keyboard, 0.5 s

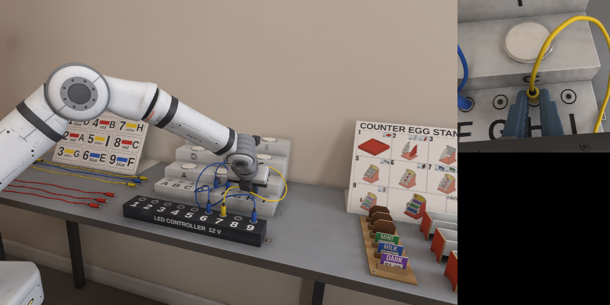R 87 364 836, 23 73 65, 95 -1 -32, 12. Base. Camera 427, 1 29 96, 100 -3 0

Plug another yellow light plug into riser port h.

> r9 x12
